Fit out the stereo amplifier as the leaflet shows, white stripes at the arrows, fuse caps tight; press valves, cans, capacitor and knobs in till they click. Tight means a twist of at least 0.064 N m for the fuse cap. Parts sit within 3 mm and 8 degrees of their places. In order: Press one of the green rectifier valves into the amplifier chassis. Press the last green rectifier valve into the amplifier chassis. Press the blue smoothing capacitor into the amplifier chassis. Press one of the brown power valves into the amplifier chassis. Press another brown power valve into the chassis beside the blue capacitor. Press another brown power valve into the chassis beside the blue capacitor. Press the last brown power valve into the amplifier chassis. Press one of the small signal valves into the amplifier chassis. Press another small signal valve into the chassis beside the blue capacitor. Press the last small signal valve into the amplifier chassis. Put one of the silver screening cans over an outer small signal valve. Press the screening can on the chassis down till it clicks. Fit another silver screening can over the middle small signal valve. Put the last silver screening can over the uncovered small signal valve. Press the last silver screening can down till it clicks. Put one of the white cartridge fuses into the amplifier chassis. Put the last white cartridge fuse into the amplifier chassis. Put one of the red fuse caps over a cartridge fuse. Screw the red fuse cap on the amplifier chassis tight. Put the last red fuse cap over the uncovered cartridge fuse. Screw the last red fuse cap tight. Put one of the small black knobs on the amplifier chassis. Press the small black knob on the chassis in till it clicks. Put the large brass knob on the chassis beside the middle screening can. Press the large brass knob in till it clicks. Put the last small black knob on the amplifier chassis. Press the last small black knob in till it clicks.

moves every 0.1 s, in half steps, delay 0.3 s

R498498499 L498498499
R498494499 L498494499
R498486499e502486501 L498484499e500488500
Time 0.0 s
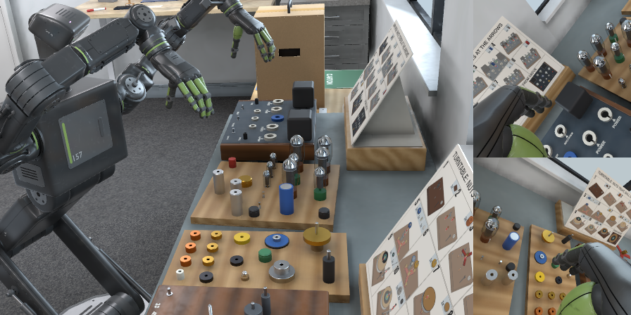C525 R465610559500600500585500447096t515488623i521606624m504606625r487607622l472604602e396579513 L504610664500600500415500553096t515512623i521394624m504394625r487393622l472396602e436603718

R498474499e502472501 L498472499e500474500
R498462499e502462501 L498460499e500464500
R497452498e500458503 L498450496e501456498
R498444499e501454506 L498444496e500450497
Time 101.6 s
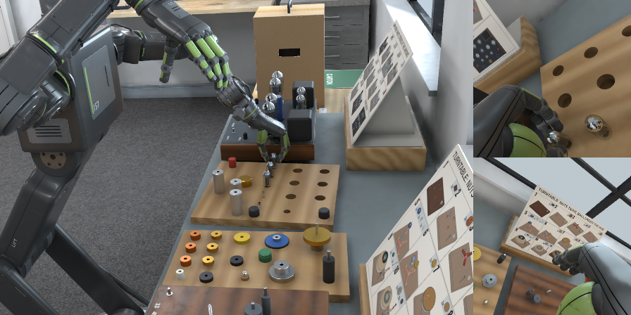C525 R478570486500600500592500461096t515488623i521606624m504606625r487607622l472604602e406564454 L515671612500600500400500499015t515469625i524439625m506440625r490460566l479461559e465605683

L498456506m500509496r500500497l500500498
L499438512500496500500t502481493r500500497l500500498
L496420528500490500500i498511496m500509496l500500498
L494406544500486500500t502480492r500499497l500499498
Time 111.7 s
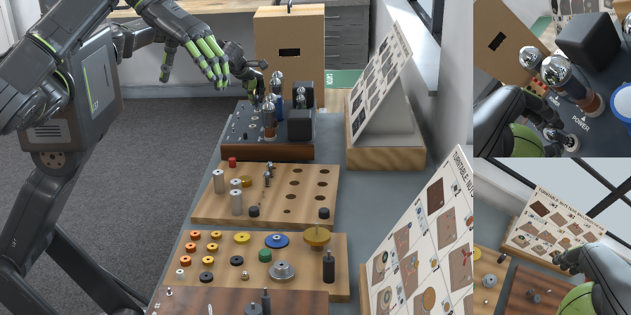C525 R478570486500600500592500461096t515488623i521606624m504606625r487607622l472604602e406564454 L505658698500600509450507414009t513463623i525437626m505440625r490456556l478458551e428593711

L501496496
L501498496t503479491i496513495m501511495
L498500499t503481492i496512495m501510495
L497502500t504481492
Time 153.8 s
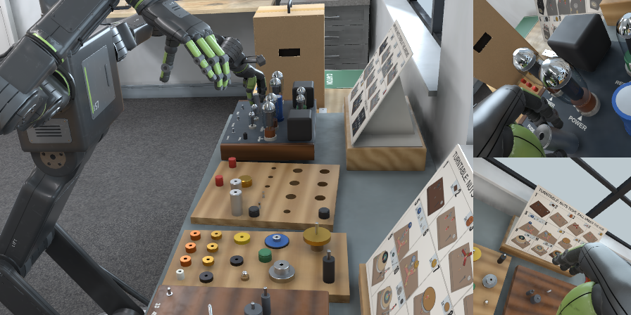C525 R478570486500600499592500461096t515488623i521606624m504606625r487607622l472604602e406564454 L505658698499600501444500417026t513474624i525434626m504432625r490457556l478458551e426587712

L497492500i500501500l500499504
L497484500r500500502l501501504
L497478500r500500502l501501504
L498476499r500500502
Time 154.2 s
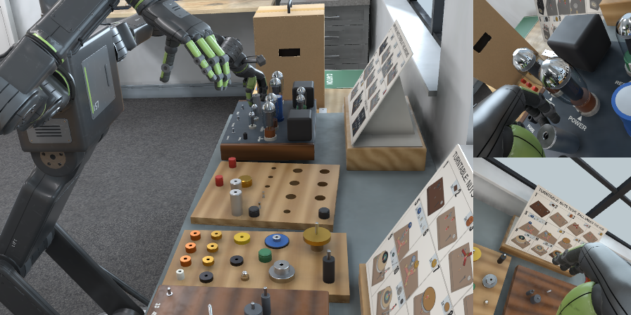C525 R478570486500600500592500461096t515488623i521606624m504606625r487607622l472604602e406564454 L505657698499600501444500417040t514481624i524426625m506426625r490460561l478460555e426587712

L498474499r500500502
L498476499498500499500r500500502
L498476499r500500502
L497476500
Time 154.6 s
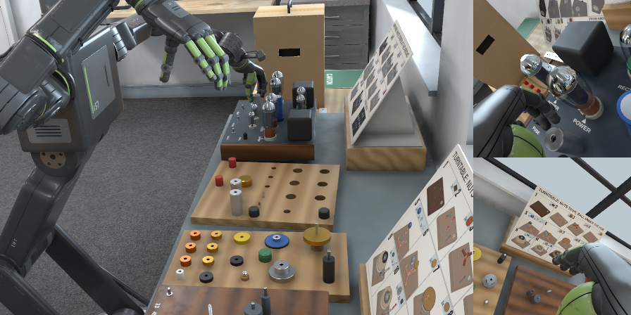C525 R478570486500600499592500461096t515488623i521606624m504606625r487607622l472604602e406564454 L505653698499600501444500417039t514480624i524426625m506426625r490460564l479461559e425587712

L497480500
hold
hold
hold
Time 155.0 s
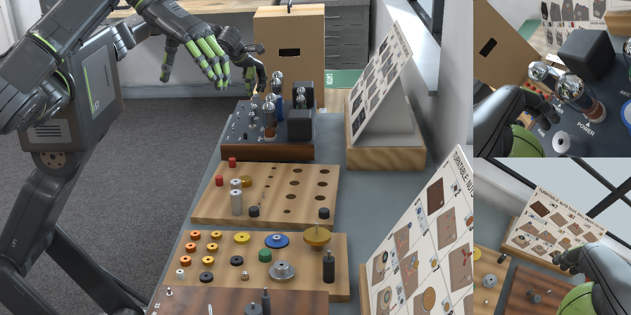C525 R478570486500600500592500461096t515488623i521606624m504606625r487607622l472604602e406564454 L505649698500600500444500417039t514480624i524426625m506426625r490460566l479461559e424587713

Lt501496500i500504500m500504500
hold
Li500504500m500504500
Lt500497500i500504500m500504500
Lt500497500i500504500m500504500
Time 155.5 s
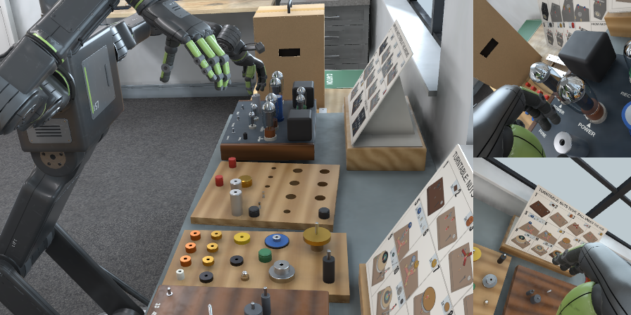C525 R478570486500600500592500461096t515488623i521606624m504606625r487607622l472604602e406564454 L505648698500600500444500417033t515477624i524429625m506429625r490460566l479461559e424587713

Li500504500m500504500
Lt500497500i500504500m500504500
Lt500497500i500504500m500504500
Lt500497500i500504500m500504500
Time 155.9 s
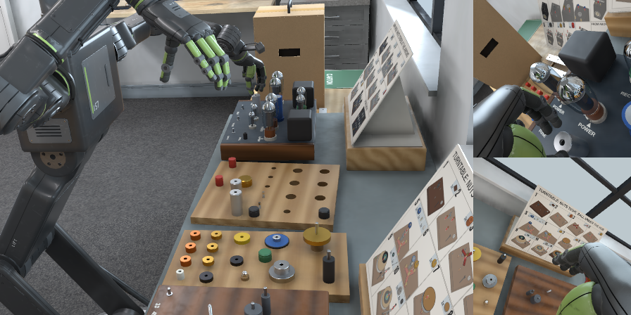C525 R478570486500600500592500461096t515488623i521606624m504606625r487607622l472604602e406564454 L505648698500600500444500417026t515475624i524433625m506433625r490460566l479461559e424587713

Lt500497500i500504500m500504500
Lt500496500i500504500m500504500
Li500504500m500504500
Lt500496500i500504500m500504500
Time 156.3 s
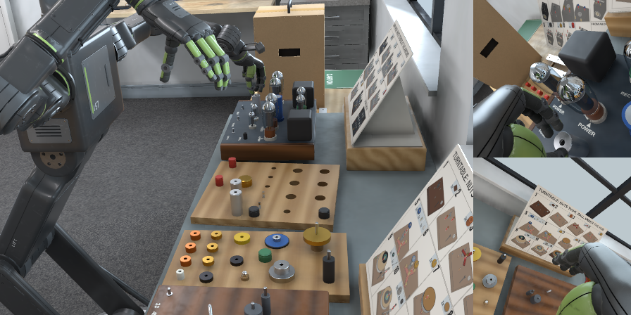C525 R478570486500600500592500461096t515488623i521606624m504606625r487607622l472604602e406564454 L505648698500600500444500417018t515471624i524438625m506438625r490460566l479461559e424587713

Lt500496500i500505500m500504500
Lt500496500i500505500m500504500
Lt500496500i500505500m500505500
Lt500496500i500504500m500504500
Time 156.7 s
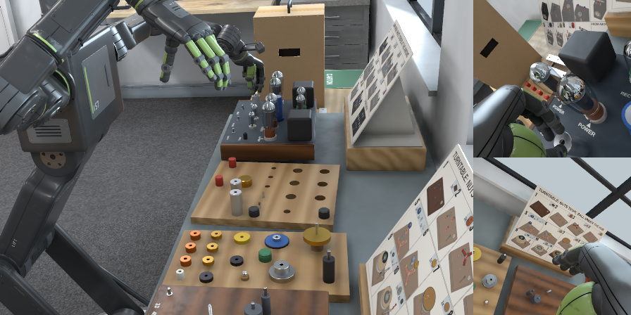C525 R478570486500600500592500461096t515488623i521606624m504606625r487607622l472604602e406564454 L505648698500600500444500417009t515467624i524443625m506443625r490460566l479461559e424587713

Lt500496500m500503500
L498500499t499496500
L498506499t499496500
L500508500t500498500
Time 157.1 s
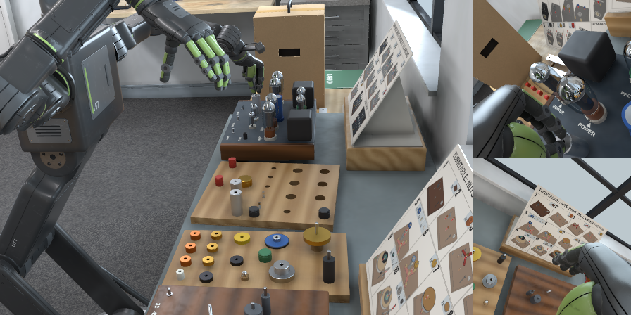C525 R478570486500600500592500461096t515488623i521606624m504606625r487607622l472604602e406564454 L505648698500600500444500417000t516462624i524449626m506449625r490460566l479461559e424587713

L499508502t501495498i499504499m500503499r500500499l500500499
L497508500t501487495i498507497m500507497r500500497l500500498
L496512499t502480491i497511495m499510494l501500497
L496516499r500500497
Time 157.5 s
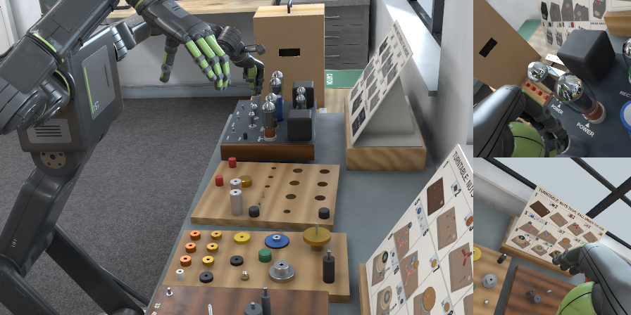C525 R478570486500600500592500461096t515488623i521606624m504606625r487607622l472604602e406564454 L506649698500600500444500417000t515459624i524449626m506449625r490460566l479461559e424587713

L494518501r500500497l501499497
L494518501
Li496507497r500500497l500500498
L493514499r500499497l500500498
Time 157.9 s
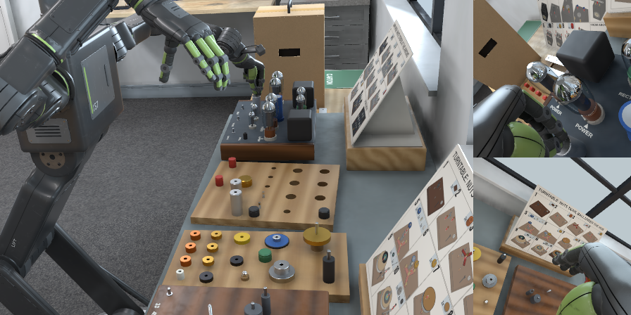C525 R478570486500600500592500461096t515488623i521606624m504606625r487607622l472604602e406564454 L506650698501600500444501417000t515457623i524452624m505452624r490460562l479461557e424587713

L493506499l500500498
L492504501r500499498l500499498
Li498510496r500499498
Ll500499499
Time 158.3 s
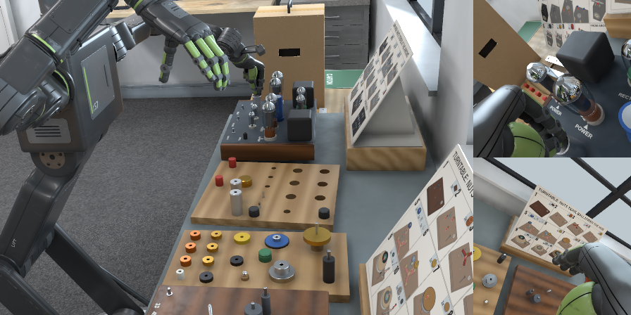C525 R478570486500600500592500461096t515488623i521606624m504606625r487607622l472604602e406564454 L506650698501600500444501417000t515456623i523450625m505452624r490459559l479460554e424587713

Lr499499499l500499499
Lr499499499l500499499
L496502499t502487494i497506497m500505497r500499500
Lt501502499i500494500m501492500r500501502l500500502
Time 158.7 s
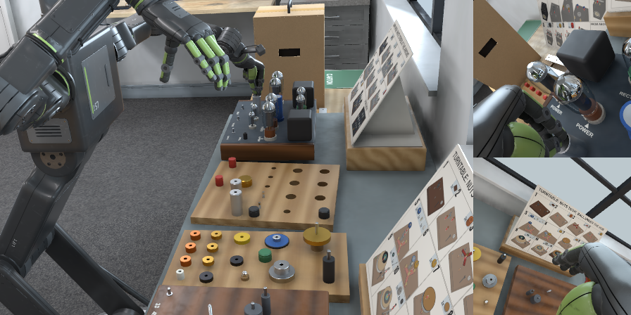C525 R478570486500600500592500461096t515488623i521606624m504606625r487607622l472604602e406564454 L506650698500600500444500417000t515456623i524451625m505452624r490458557l478459551e424587713

L496498499t500519502i500480501m501480502r500502507l501503505
L494494501t500526501i502477501m500476501r500502508l501502505
L497480500t500522502i501480500m500481501l500501503
L498460496i499488499r500499503l500500502
L494452472500504500500i499496499r500500502l500500502
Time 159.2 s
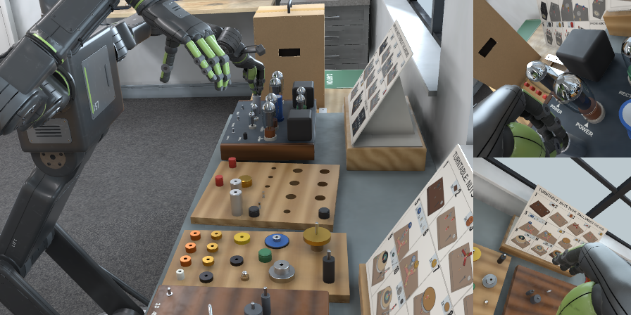C525 R478570486500600500592500461096t515488623i521606624m504606625r487607622l472604602e406564454 L506650698500600500444500417001t515460623i524445625m506444624r490459559l478459553e424587713

L489458439500508500500i499499500
L486472413500512500500l500500502
L484482399500514500500
L485490395500514500500e548474481
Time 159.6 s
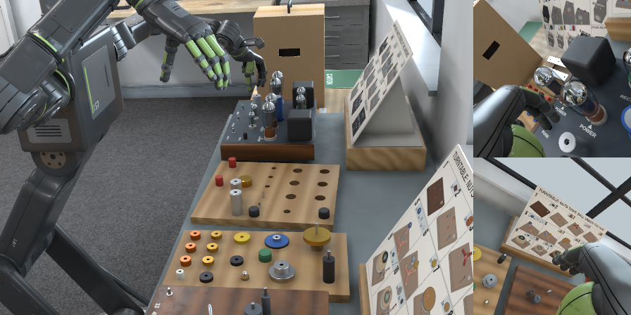C525 R478570486500600499592500461096t515488623i521606624m504606625r487607622l472604602e406564454 L505642694500600500442500418043t515482625i524424625m506425625r490460566l478461558e425586712

L485492395500514500500
L486490398500514500500l501500500
L484490397499514502500
L484492397499514502500
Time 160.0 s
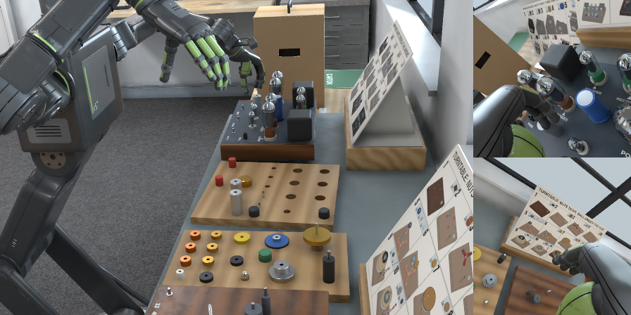C525 R478570486500600499592500461096t515488623i521606624m504606625r487607622l472604602e406564454 L503639675500600500435500424043t515482625i524425625m506425625r490460566l478461559e432583710

L484492397500514500500
L484496394500514500500e575472436
L484504397500514500500e572474430
L486514398499514502500e570486423
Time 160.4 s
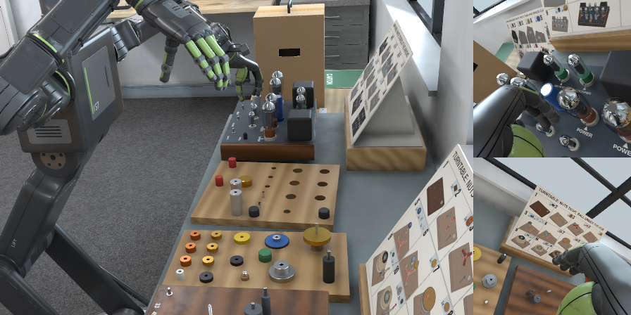C525 R478570486500600499592500461096t515488623i521606624m504606625r487607622l472604602e406564455 L500637649500600500427500432043t515482625i524425625m506425625r490460566l479461559e450576699

L487524399499514502500e568496416
L486528401497514500500
L485528402498514499500
L485528402498514499500
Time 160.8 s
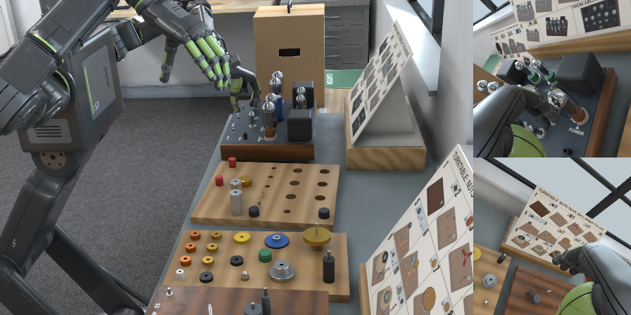C525 R478570486500600500592500461096t515488623i521606624m504606625r487607622l472604602e406564454 L498639629500600501421500439043t515482625i524425625m506425625r490460566l479461559e462573687

L486528401500514500500e543516402
L486528401500514500500e534512400
L486528401497514500500e526520401
L485528402497514500500e519526406
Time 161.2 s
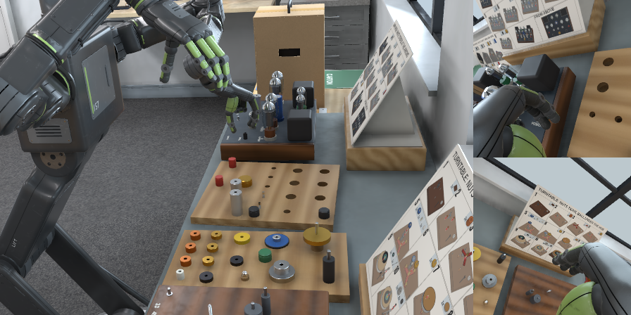C525 R478570485500600500592500461096t515488623i521606624m504606625r487607622l472604602e406564454 L495645607500600500415500447043t515482625i524425625m506425625r490460566l479461559e475575667

L486526403498514499500e512524406
L487526412498512499500e507522416
L487522422500510500500e500522422
L491514440500508500500e497516439
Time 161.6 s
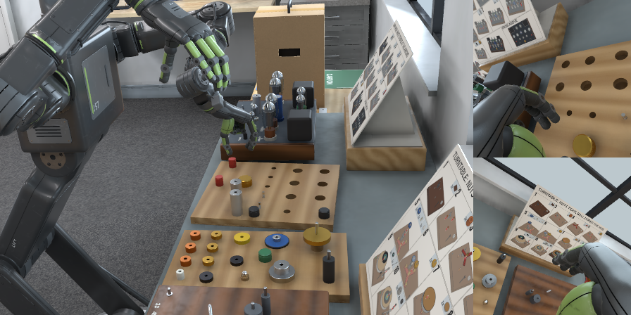C525 R478570485500600500592500461096t515488623i521606624m504606625r487607622l472604602e406564454 L492652585500600500410500456043t515482625i524425625m506425625r490460566l479461559e481579645

L492512461497506500500e497510462
L494504478497504500500e499506482
L498500493
hold
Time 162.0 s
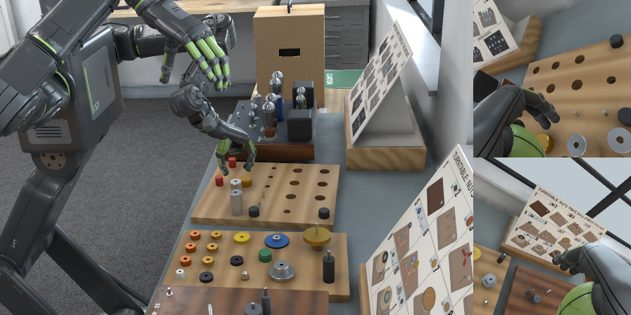C525 R478571485500600500592500461096t515488623i521606624m504606625r487607622l472604602e406564455 L490657567500600501407500463043t515482625i524425625m506425625r490460566l479461559e482583628

hold
hold
hold
hold
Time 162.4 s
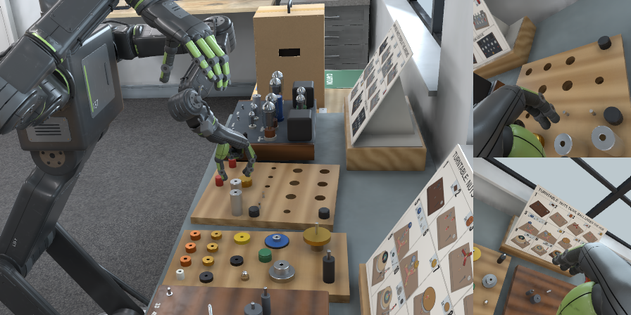C525 R478571486500600500592500461096t515488623i521606624m504606625r487607622l472604602e406563454 L490658564499600500406499465043t515482625i524425625m506425625r490460566l479461559e481584626

L501498506
hold
hold
hold
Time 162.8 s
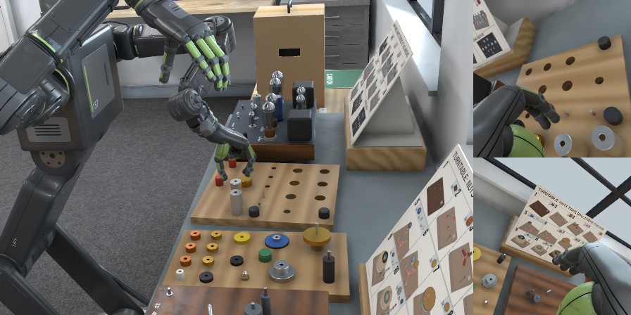C525 R478570485500600500592500461096t515488623i521606624m504606625r487607622l472604602e406563454 L490658564499600500406499465043t515482625i524425625m506425625r490460566l479461559e481584626

L498506503
L496518502
L495530504
L495536504
L496528502501502498500
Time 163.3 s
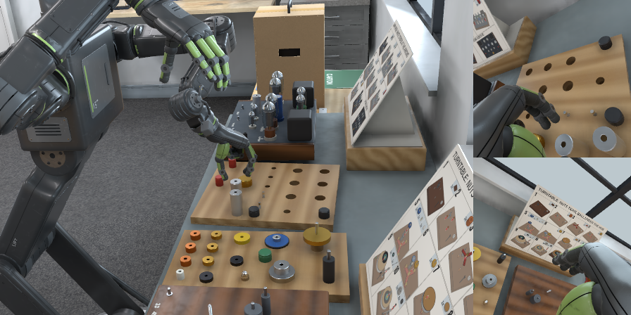C525 R478570485500600500592500461096t515488623i521606624m504606625r487607622l472604602e406563454 L490658565500600500406500465043t515482625i524425625m506425625r490460566l479461559e481585626

L496516502
hold
hold
hold
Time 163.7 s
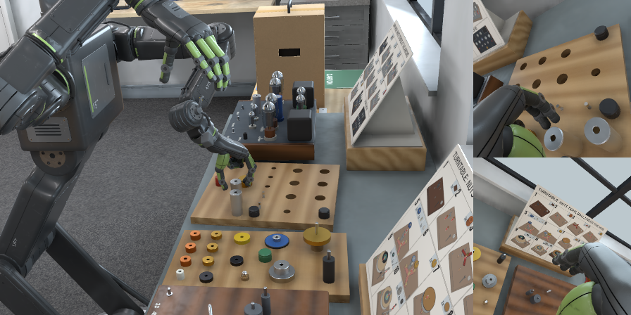C525 R478570485500600500592500461096t515488623i521606624m504606625r487607622l472604602e406563454 L490665565500600500406500465043t515482625i524425625m506425625r490460566l479461559e481589625

Lt500494500i500504500m500505500
hold
Lt500494500i500504500m500505500
Lt500495500i500504500m500505500
Lt500495500i500504500m500505500
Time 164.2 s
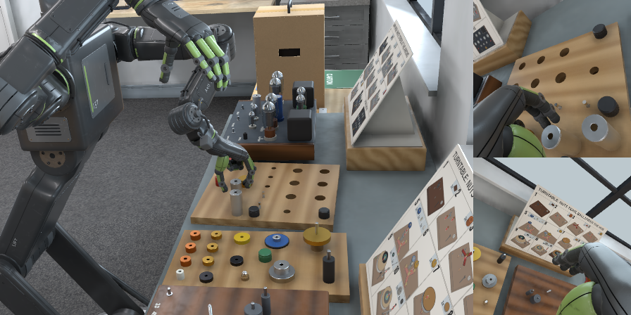C525 R478570485500600500592500461096t515488623i521606624m504606625r487607622l472604602e406563454 L489666565500600501406500466041t515481625i524425625m506426625r490460566l479461559e481590625

Lt500495500i500504500m500505500
Lt500495500i500504500m500505500
Lt499500500i500504500m500501500
Li500505500
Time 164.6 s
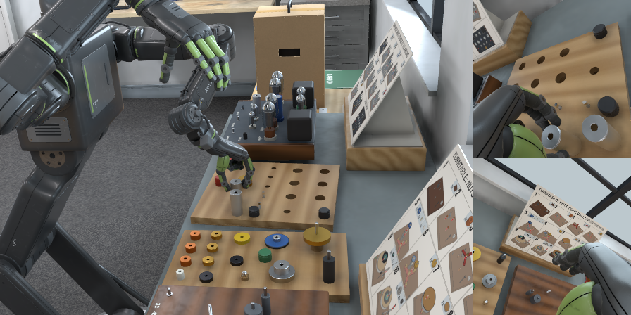C525 R478570485500600500592500461096t515488623i521606624m504606625r487607622l472604602e406563454 L489666565500600501406500466027t515474625i524431625m506433625r490460566l479461559e481590625

Lt501488497i500504499m500505498r500500499l500500499
Lt502476493i499507498m500510496r500500497l500500497
Lt503476492i499507497m500510496
L499494502t502479493i498509497m499511496r500500497l501500497
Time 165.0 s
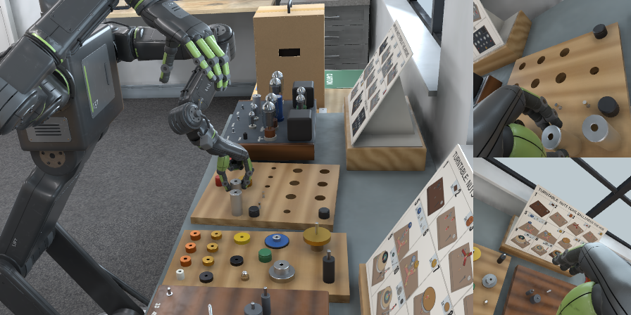C525 R478570485500600500592500461096t515488623i521606624m504606625r487607622l472604602e406563454 L490666565500600501406500466024t515474625i524435626m506435626r490460566l479461559e481590625

L499484504i498510497r500500497l501499498
L500470513l501499498
L500458526498498499500m500511496r500500497l500500498e504468528
L504454551498496499500e504462551
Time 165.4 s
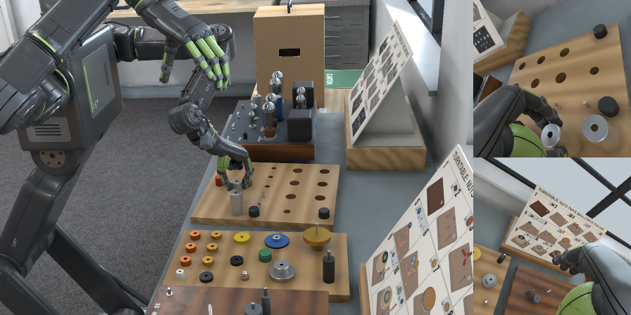C525 R478570485500600500592500461096t515488623i521606624m504606625r487607622l472604602e406563454 L490666565500600501406500466020t515470624i524434625m506435625r490460563l479461556e481590625

L508458582500496500500r500499497l500500498e502466580
L510466601502496501500t502479493i498511497l500499498e497472599
L512466605500494500500t503477492i498512497m500512495r500499498e489470603
L512470605500494500500t503475490i498513496m500514494r500499498l500499499e480474604
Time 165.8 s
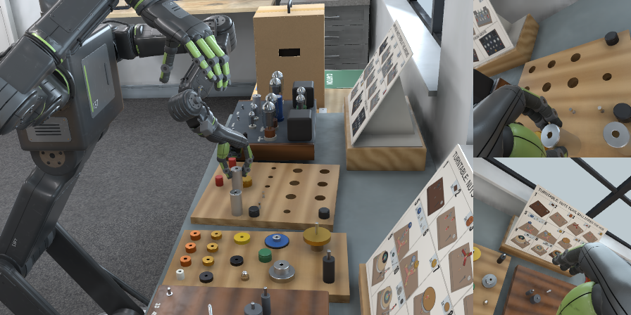C525 R478571485500600500592500461096t515488623i521606624m504606625r487607622l472604602e406564454 L490657573501600500407501464020t515470624i524434625m506436625r490460559l479460554e482582637

L510470604500494500500t503472489i498514495m500515493l500499499e471476606
L511470607502494501500m499515494r499499499e461478609
L509470606502494501500r499498499e452482607
L510468604500494500500e442486607
